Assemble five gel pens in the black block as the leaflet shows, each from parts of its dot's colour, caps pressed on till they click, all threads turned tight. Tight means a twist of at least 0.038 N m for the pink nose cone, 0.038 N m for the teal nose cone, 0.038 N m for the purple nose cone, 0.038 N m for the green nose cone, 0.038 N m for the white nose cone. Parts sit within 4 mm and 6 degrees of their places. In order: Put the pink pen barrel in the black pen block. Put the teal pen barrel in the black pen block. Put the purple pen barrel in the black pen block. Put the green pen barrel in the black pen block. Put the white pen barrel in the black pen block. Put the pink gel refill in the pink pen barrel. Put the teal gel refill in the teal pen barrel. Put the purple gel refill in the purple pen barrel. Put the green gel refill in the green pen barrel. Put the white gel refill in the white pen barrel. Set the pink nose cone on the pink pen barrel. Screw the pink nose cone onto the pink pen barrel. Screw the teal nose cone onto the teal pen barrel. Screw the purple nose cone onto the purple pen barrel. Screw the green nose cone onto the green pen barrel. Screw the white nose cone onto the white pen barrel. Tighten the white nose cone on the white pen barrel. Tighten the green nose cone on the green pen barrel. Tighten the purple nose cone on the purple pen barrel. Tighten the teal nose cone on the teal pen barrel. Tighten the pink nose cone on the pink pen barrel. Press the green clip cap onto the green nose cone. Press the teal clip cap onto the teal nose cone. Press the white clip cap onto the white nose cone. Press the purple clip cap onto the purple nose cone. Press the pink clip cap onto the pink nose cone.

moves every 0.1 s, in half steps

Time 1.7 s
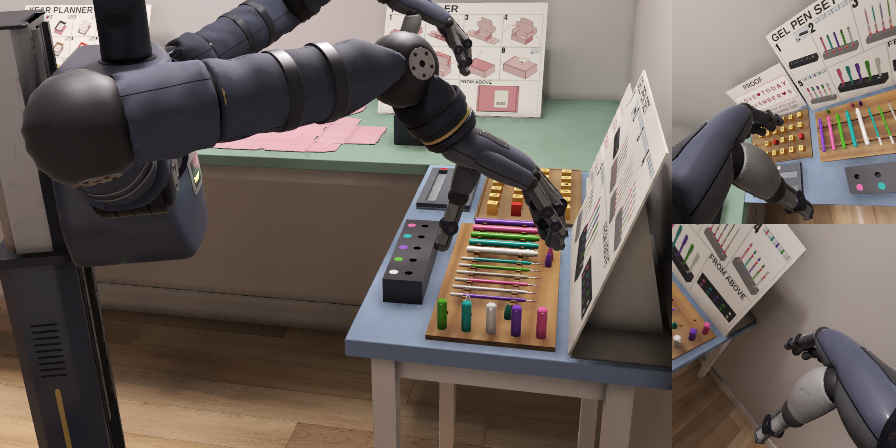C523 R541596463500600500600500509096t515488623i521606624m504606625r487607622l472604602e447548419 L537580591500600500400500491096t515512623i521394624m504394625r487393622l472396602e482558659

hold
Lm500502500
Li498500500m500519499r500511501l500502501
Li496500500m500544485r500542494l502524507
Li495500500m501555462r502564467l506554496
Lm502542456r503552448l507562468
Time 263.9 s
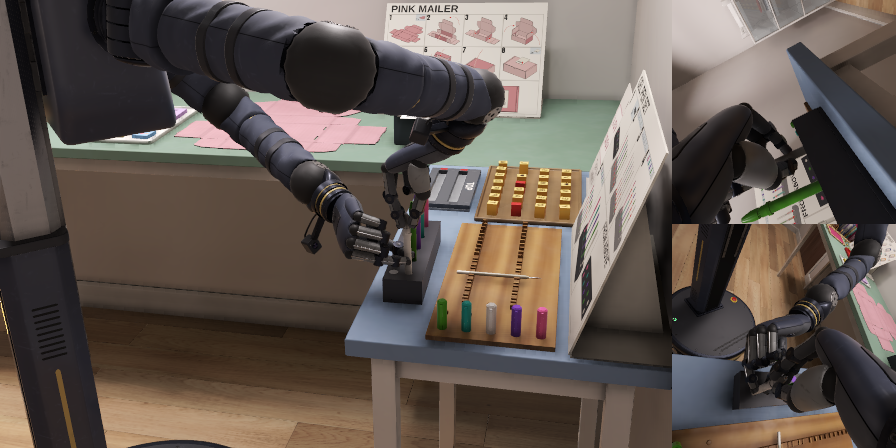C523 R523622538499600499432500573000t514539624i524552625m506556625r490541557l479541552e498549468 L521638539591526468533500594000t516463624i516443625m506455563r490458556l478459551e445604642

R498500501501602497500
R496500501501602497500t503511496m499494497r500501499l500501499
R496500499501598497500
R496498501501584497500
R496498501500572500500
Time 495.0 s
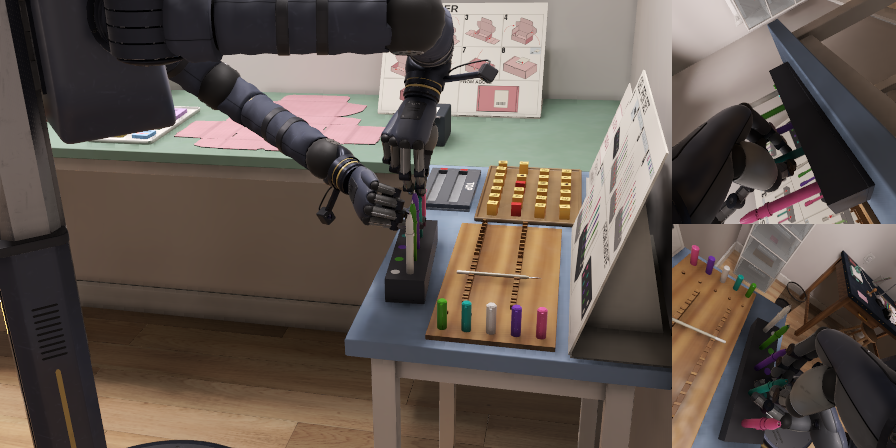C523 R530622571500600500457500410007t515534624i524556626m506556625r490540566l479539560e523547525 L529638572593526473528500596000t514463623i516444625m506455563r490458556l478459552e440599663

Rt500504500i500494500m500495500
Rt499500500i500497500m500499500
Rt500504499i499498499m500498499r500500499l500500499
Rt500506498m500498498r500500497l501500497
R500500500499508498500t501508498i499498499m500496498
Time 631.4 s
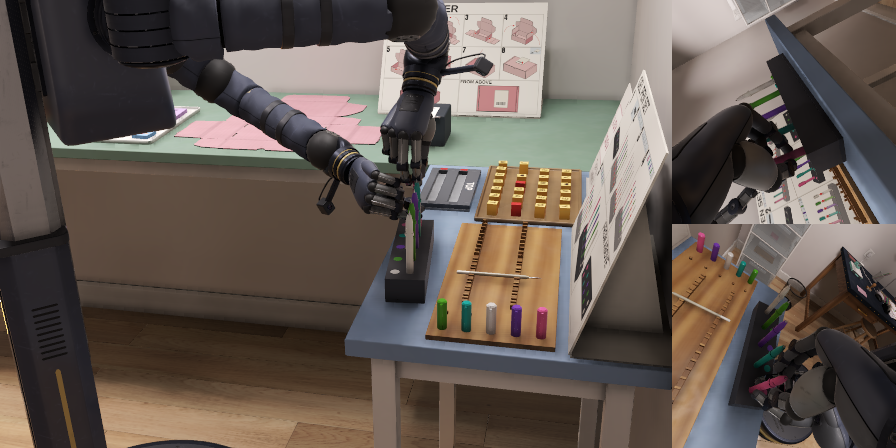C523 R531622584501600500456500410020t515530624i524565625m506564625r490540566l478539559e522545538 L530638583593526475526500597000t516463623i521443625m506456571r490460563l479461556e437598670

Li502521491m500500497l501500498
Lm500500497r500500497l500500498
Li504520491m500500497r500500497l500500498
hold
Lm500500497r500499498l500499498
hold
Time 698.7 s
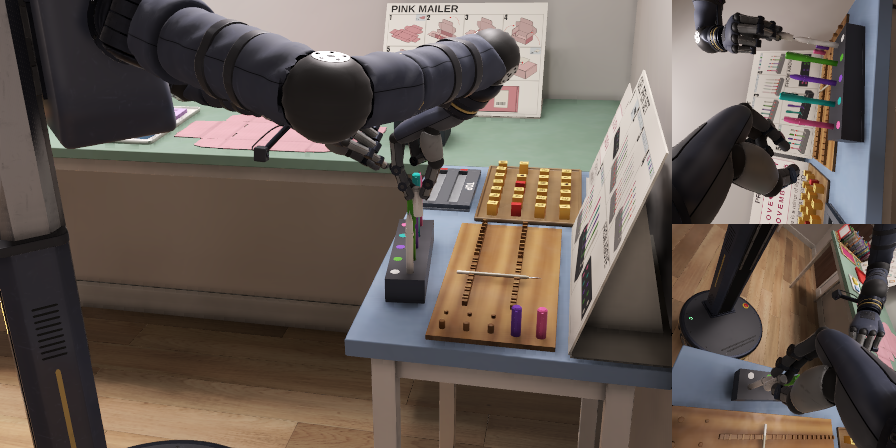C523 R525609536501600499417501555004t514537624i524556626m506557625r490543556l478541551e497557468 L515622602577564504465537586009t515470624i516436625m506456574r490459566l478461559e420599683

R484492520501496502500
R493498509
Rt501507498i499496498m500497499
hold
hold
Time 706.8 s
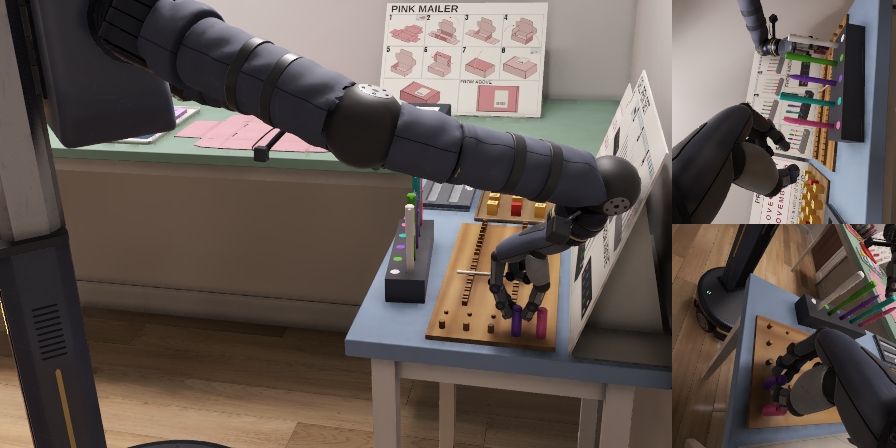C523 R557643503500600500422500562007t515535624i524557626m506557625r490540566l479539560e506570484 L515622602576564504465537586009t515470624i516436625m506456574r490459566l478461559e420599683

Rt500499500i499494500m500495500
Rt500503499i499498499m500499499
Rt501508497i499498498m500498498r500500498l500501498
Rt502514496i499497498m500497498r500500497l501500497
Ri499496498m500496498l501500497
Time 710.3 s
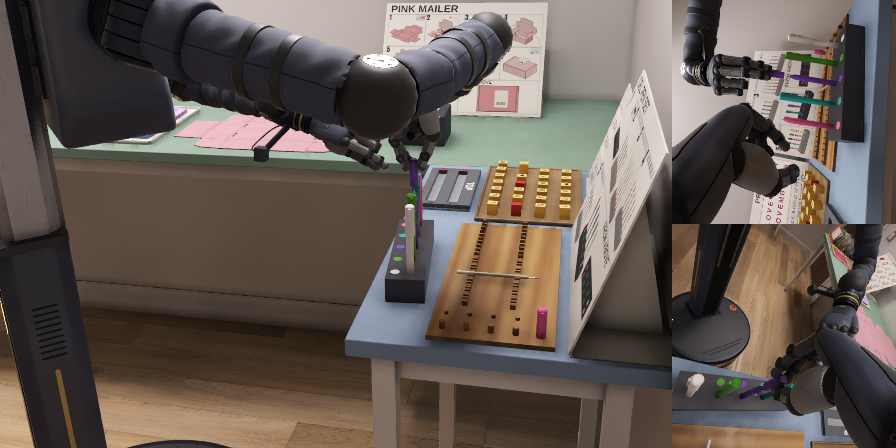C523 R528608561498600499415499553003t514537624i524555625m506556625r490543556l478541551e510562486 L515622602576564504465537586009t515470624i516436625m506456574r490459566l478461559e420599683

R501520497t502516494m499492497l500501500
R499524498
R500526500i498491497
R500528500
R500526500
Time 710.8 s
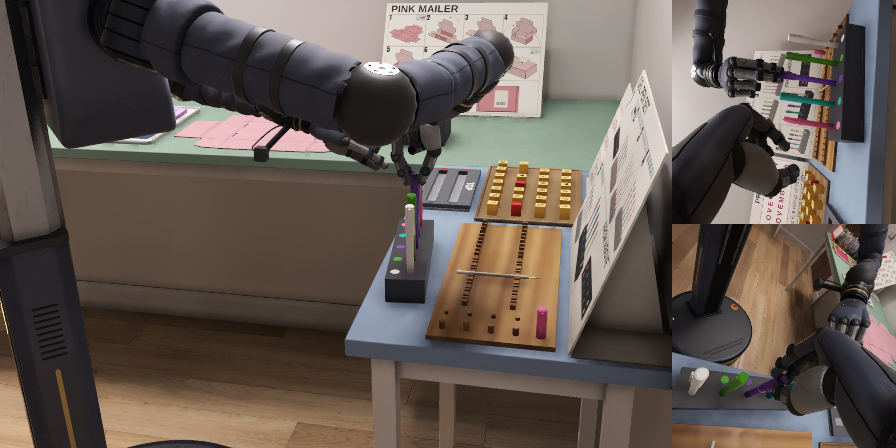C523 R528615561498600499416498553003t514537623i524555625m505555625r490543556l478542551e510565486 L515622602576564504465537586009t515470624i516436625m506456574r490459566l478461559e420599683

R500522500
R500516500
R500512500
R498512501
R500512500
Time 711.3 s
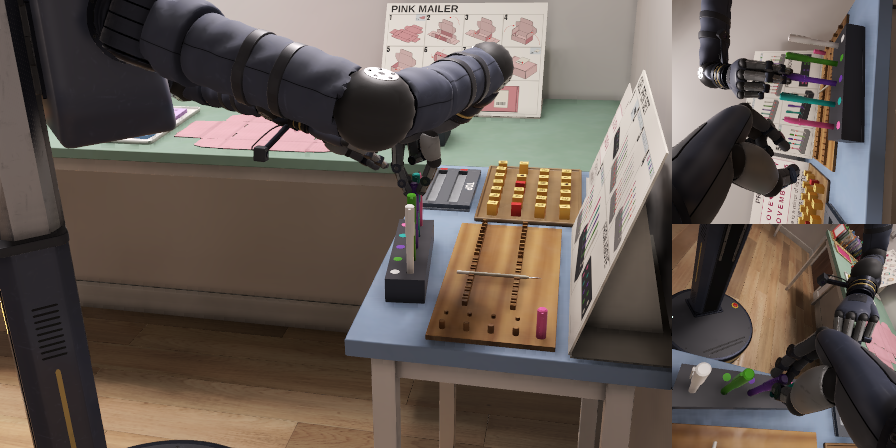C523 R528618561498600499416498554002t514538623i524555625m505555625r490543556l478542551e509566487 L515622602577564504465537586009t515470624i516436625m506456574r490459566l478461559e420599683

R500514500
hold
hold
R499506498
R497498499499500503500
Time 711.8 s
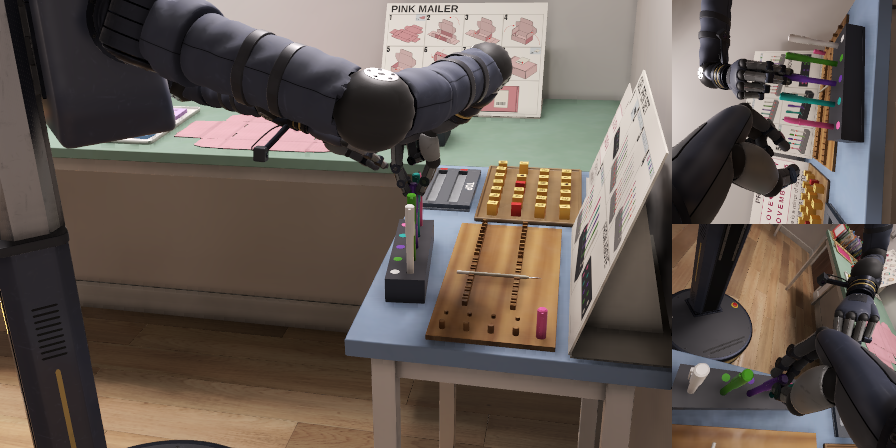C523 R528619561498600499416498553002t515537623i524555625m505555625r490543556l478542551e509566487 L515622602577564504465537586009t515470624i516436625m506456574r490459566l478461559e420599683

R497492499
R499486498
R499484498
R498486501
hold
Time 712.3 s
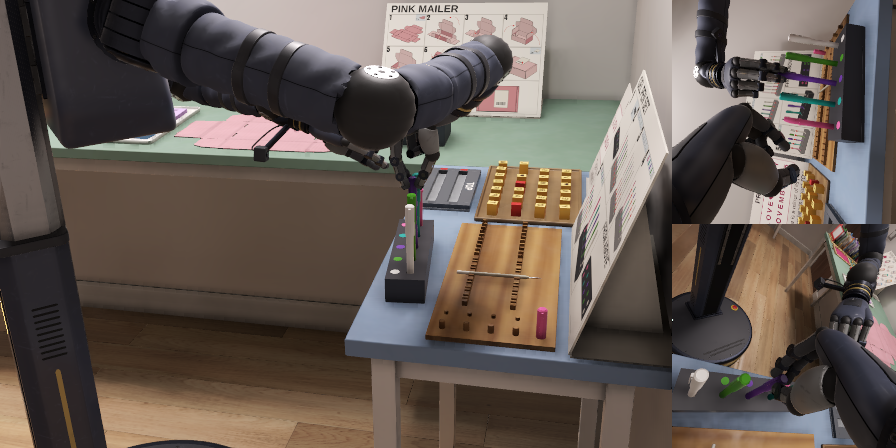C523 R527615561497600499416498554002t515537623i524555625m505555625r490543556l478542551e509566487 L515622602577564504465537586009t515470624i516436625m506456574r490459566l478461559e420599683

R500496500
hold
hold
R500508500
R500516500t502513496
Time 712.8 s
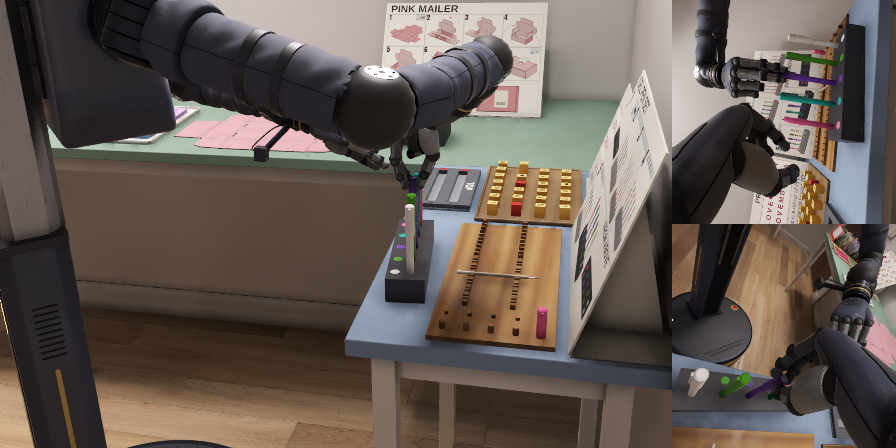C523 R527616561497600499416498554002t515537623i524555625m505555625r490543556l478542551e509566487 L515622602577564504465537586009t515470624i516436625m506456574r490459566l478461559e420599683

R499516498m501493497
R501510497t501509497i498493497m500495497
Rt500504499i499498499m500499499
Rt500500499i500501500m499501500
Rt500499499i500503500m500502500
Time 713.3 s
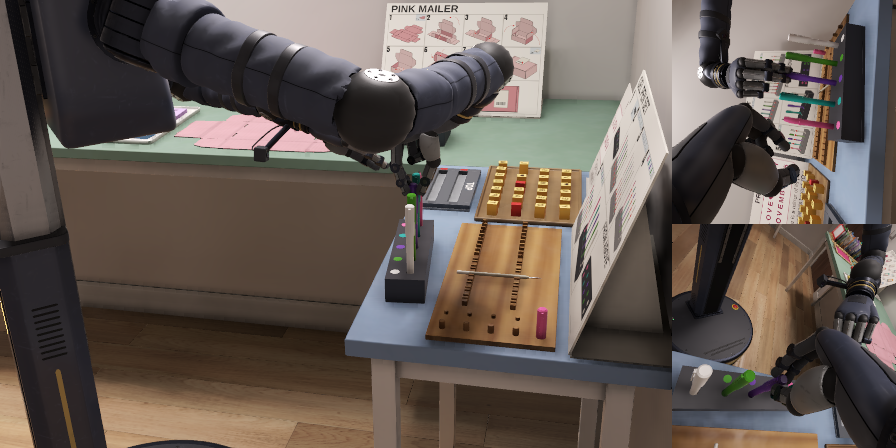C523 R527618561497600499416498554006t515535624i524557626m505556625r490543556l478542551e509566487 L515622602576564504465537586009t515470624i516436625m506456574r490459566l478461559e420599683

Rt500497500i500503500m500503500
Rt500496500i500504500m500504500
Rt500494501i500507500m500508500r500498504l500498503
Rt500497501m501506500l501497505
Rt500498501i500503500r500498507l500499503
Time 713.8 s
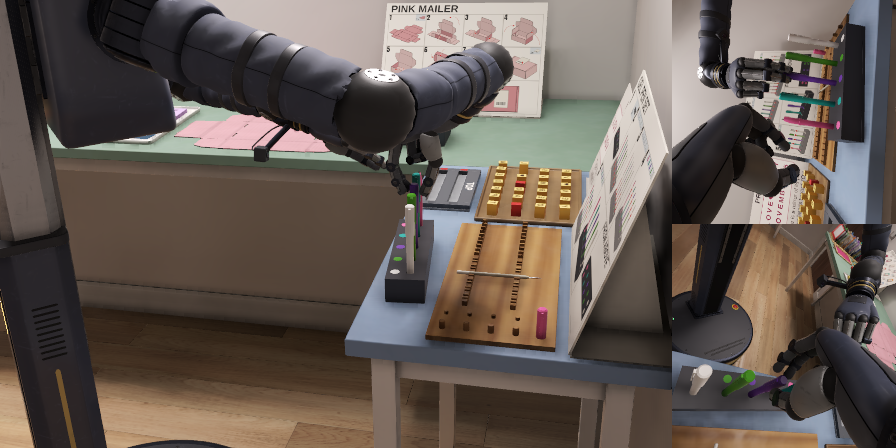C523 R527618561497600499416498554019t514530624i524564625m506564625r490541559l478540554e509566487 L515622602576564504465537586009t515470624i516436625m506456574r490459566l478461559e420599683

Rr500500504l501499505
R500498500500504500500r500500504
R500486500500530500500r500500502l501499504
R502470495500558500500r500500502e473474448
R514460472501570497500r500500502
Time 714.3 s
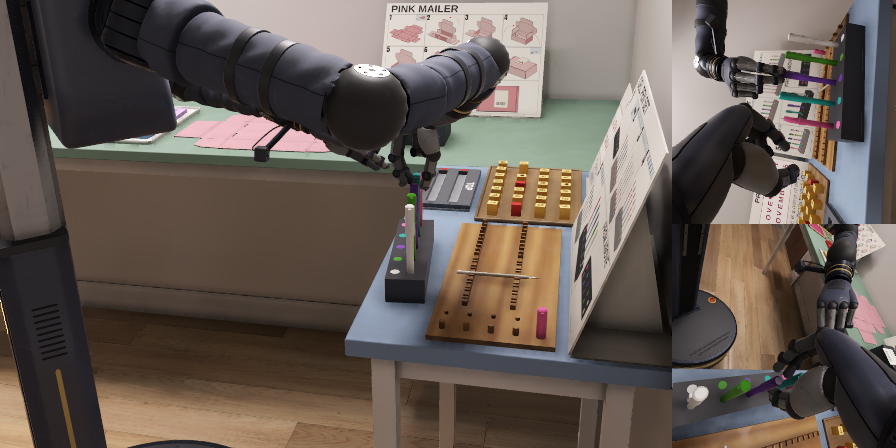C523 R528614560497600500435498576019t514530625i524564625m506564625r490541565l479539559e506564481 L515622602576564504465537586009t515470624i516436625m506456574r490459566l478461559e420599683

R529458450501570497500
R543478428500570500500r500499501
R551500417500572500500
R556518411499572498500
R556526411499570498500
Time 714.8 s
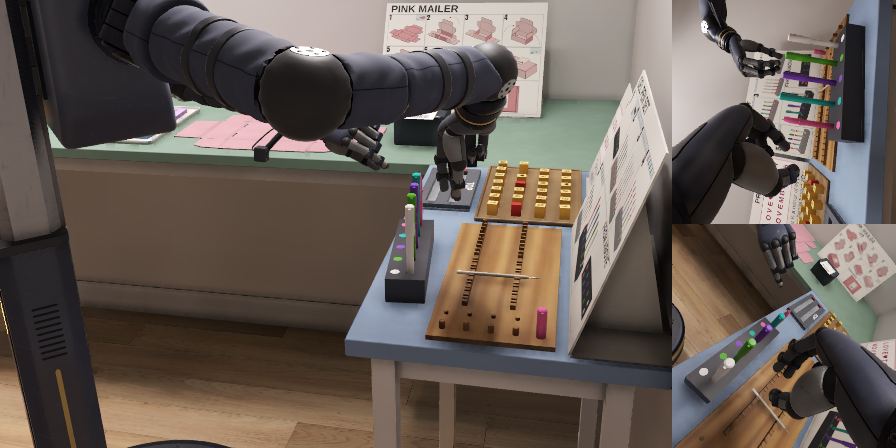C523 R541612539498600501497499600019t515530625i524564625m506564625r490540566l479539559e491554462 L515622602576564504465537586009t515470624i516436625m506456574r490459566l478461559e420599683

R552532412499570498500
R551538415499570498500
R551544417499570498500
R552546418499570498500
R549550422497570499500
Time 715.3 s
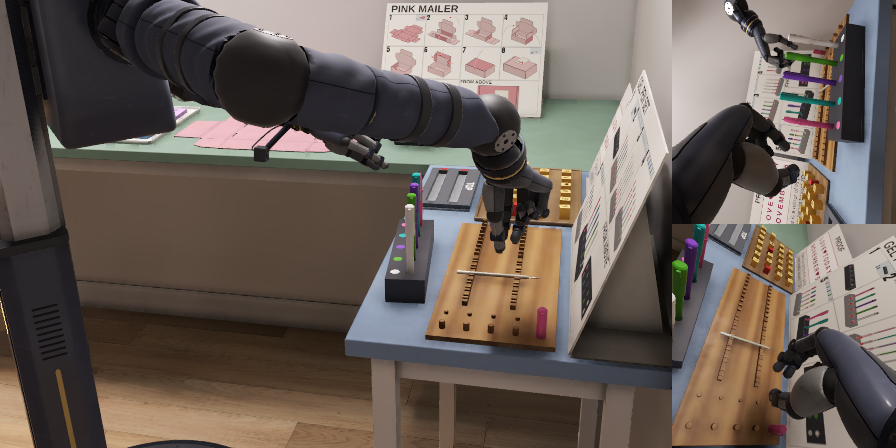C523 R556624515500600501561499580019t515530625i524564625m506564625r490540566l479539559e481548455 L515622602576564504465537586009t515470624i516436625m506456574r490459566l478461559e420599683

R546552425497570499500
R537548441498568501500
R529542456498564501500
R518532473497558499500
R509522484497556499500
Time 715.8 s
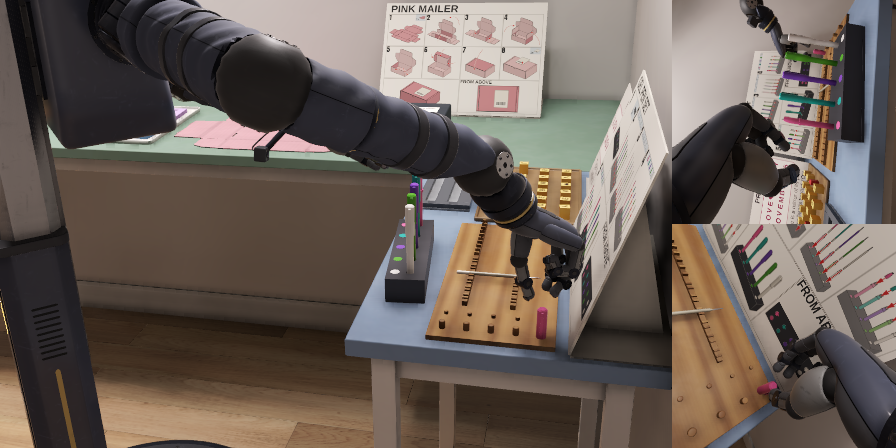C523 R564635502499600500595500531019t515530625i524564625m506564625r490540566l479539559e481549455 L515622602576564504465537586009t515470624i516436625m506456574r490459566l478461559e420599683

R507516491497550499500
R505506496499530498500
R503502501
hold
hold
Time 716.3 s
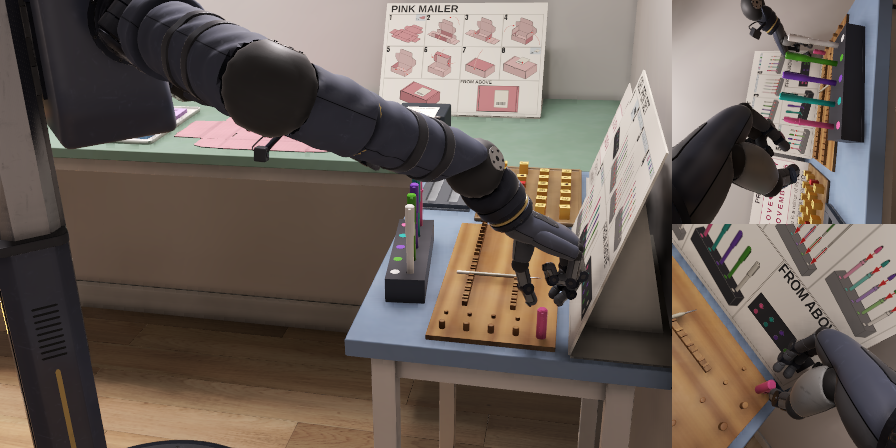C523 R565636501500600500599500513019t515530625i524564625m506564625r490540566l479539559e483551456 L515622602576564504465537586009t515470624i516436625m506456574r490459566l478461559e420599683

R496508501
R494520502
R496526501
R500524500
R500518500498500501500
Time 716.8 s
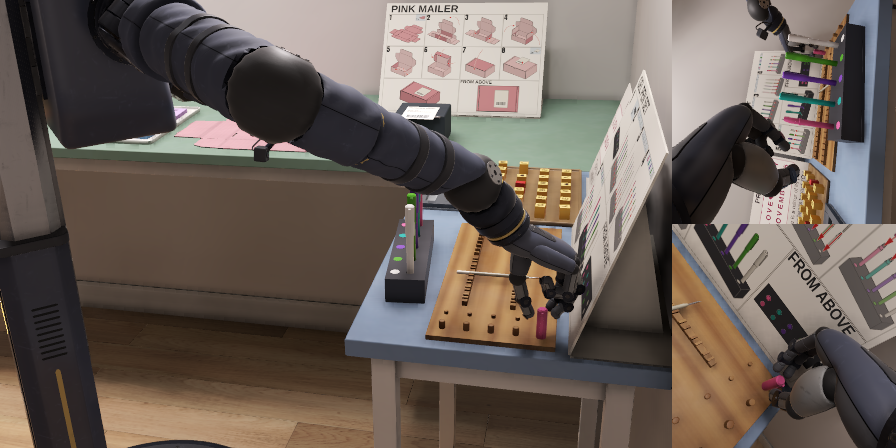C523 R565641501500600500599500513019t515530625i524564625m506564625r490540566l479539559e484553457 L515622602576564504465537586009t515470624i516436625m506456574r490459566l478461559e420599683

R500512500
R500506500
hold
hold
Rt500505500i499496500m500496500
Rt500506500i499495500
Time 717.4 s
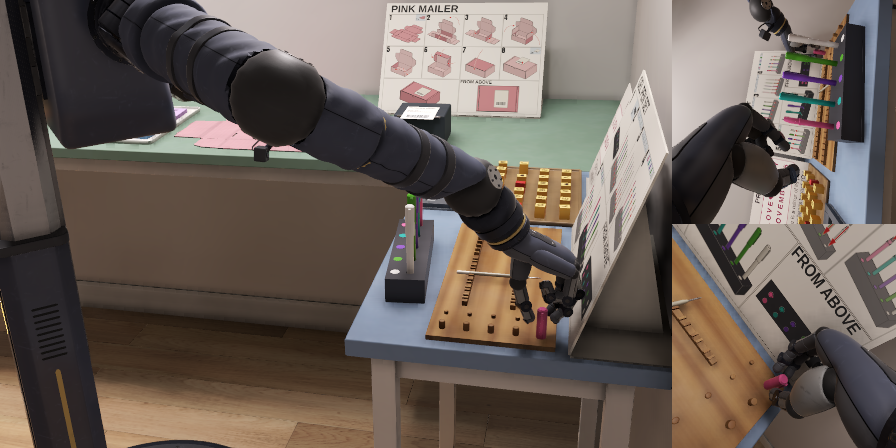C523 R565643501500600499599500513015t515532625i524562626m506563625r490540566l479539559e484554457 L515622602576564504465537586009t515470624i516436625m506456574r490459566l478461559e420599683

Rt500506500i500495500m500495500
Rt500506500i500495500m500495500
Rt500505500i500495500m500495500
Rt500501500i500494500m500495500
Rt501504498i500498499m500499499
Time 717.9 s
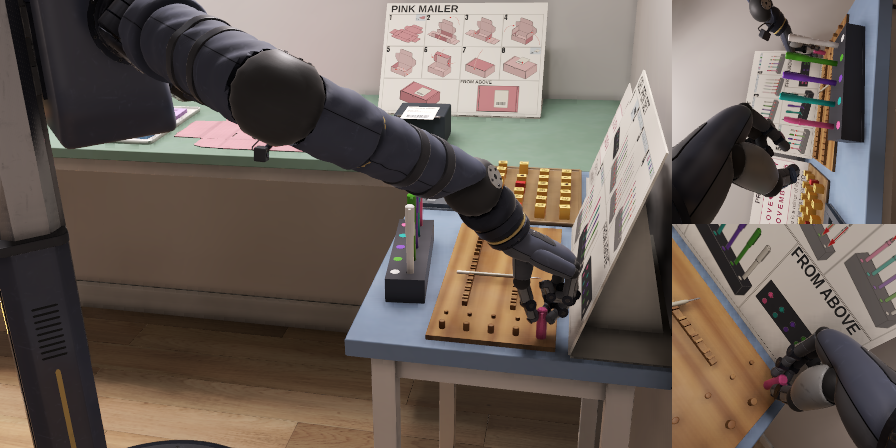C523 R565643501500600499599500513006t514535625i524556626m506557626r490540566l479539559e484554457 L515622602577564504465537586009t515470624i516436625m506456574r490459566l478461559e420599683

Rt501510496i499497498m500498498r500500499l500500499
Rt502515495i499497498m500497498r500500497l500500497
Ri498495498m500495498l501500497
Rt501511497r500500497
Ri498493498m499494497r500500497l501501498
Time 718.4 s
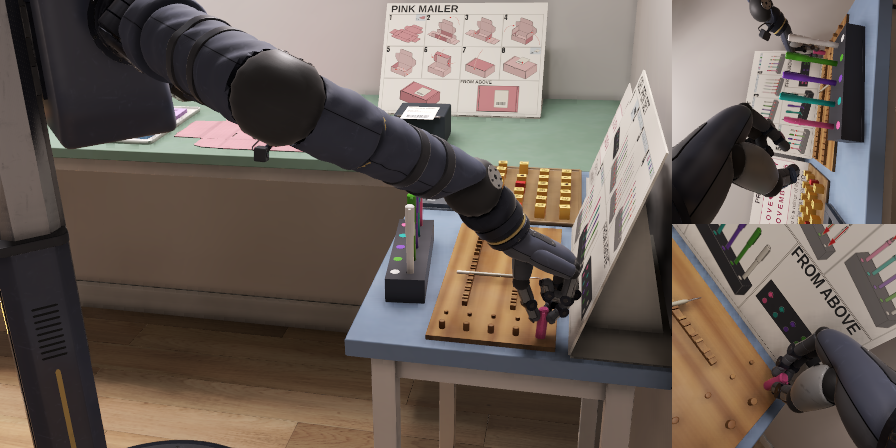C523 R565643501500600499599500513004t515538624i524557626m507558625r490540562l479539556e484554457 L515622602576564504465537586009t515470624i516436625m506456574r490459566l478461559e420599683

Rl501500498
Rr500500497l500500498
Ri499494498m500495498r500500497l500500498
R500498500
R499486503
